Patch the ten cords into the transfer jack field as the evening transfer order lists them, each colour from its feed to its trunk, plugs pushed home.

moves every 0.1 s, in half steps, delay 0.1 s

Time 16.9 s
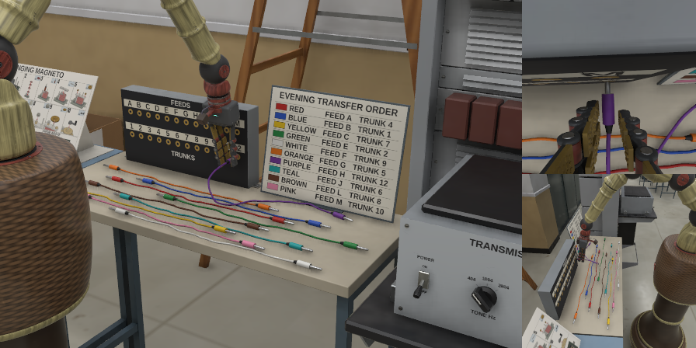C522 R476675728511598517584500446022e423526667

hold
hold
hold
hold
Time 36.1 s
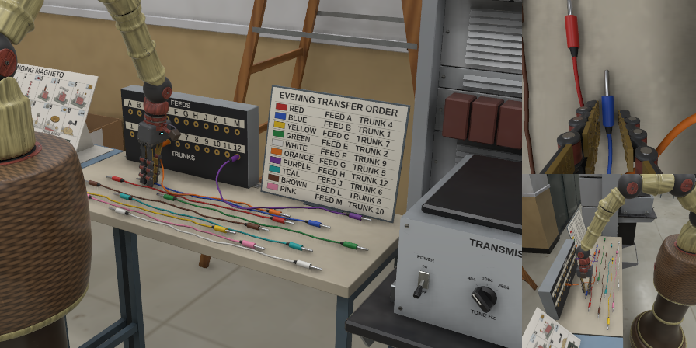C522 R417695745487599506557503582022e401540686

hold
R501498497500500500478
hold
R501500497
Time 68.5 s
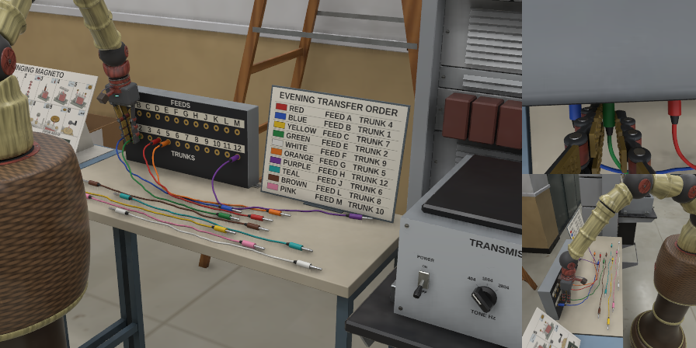C522 R399675781511598515584499446012e378534696

R510490513
R507492510
R503494503504500498500
R498496496
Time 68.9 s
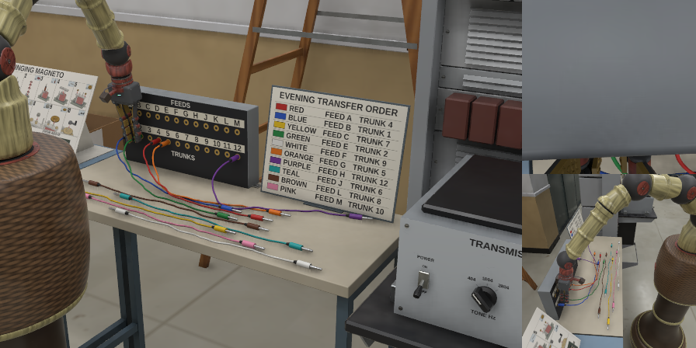C522 R400675782511598515584499446012e379535696

hold
hold
R500494496
hold
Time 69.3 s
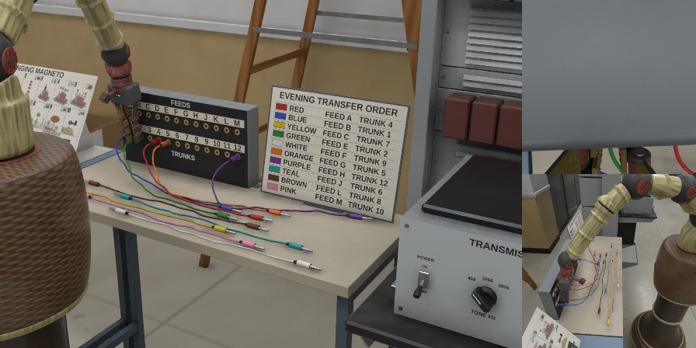C522 R400675782511598516584499446012e378534696

hold
R500494496500500500510
hold
hold
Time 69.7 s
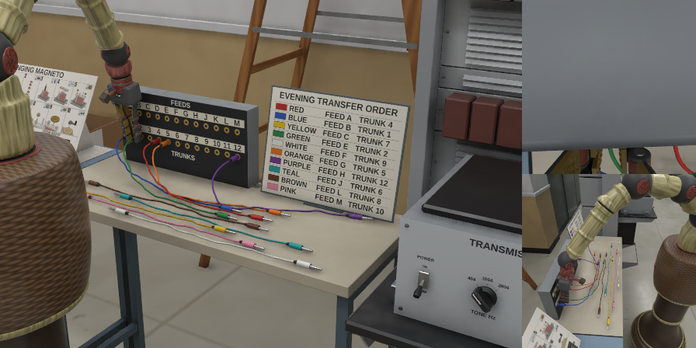C522 R400675782511598516584499446012e378533696

hold
hold
hold
R498492496
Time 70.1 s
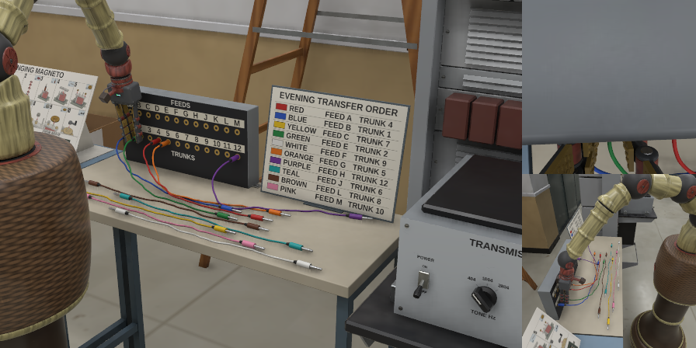C522 R400674782511598516584499446023e378533696

R496482491
R494470481500498500500
R492458466500492500500
R494458450501480502500
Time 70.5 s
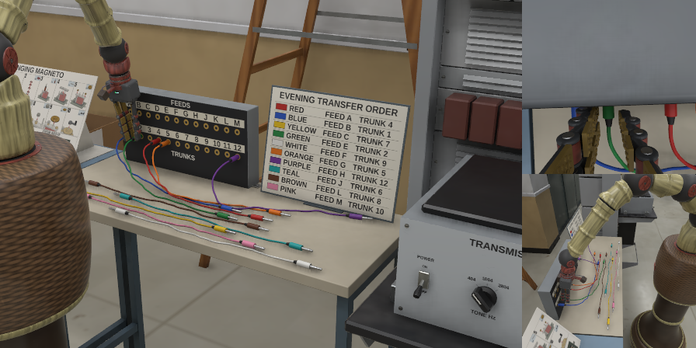C522 R399671780511598516585499447023e377530694

R499468437499466503500
R504482430498456501500
R504492430498450501500
R503496433498448501500
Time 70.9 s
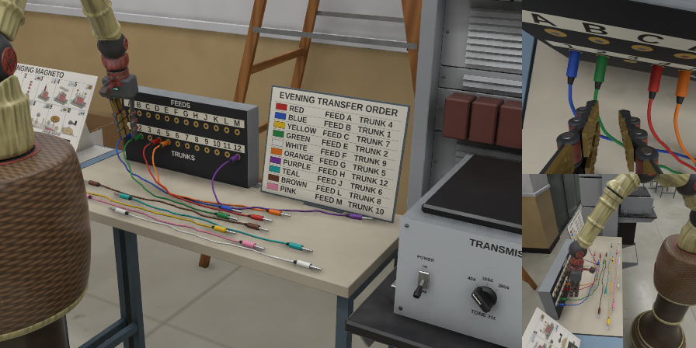C522 R399666768506598518595500470023e379520688

R503498431496446502500
R503496433496446502500
R504496430498446501500
R504496430497446499500
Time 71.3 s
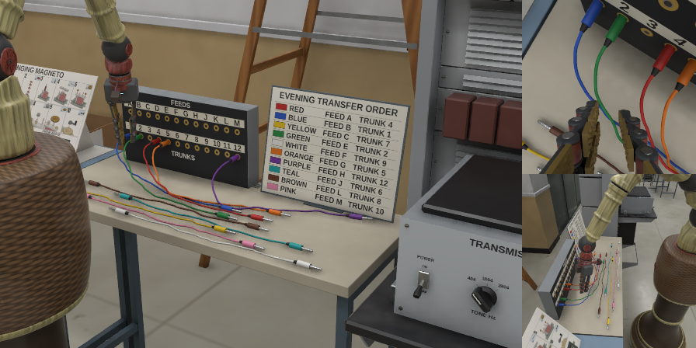C522 R399666754499598517600500507023e382514682

R504496430497446499500
R503496433498446501500
R503496431498446501500
R503496433497446499500
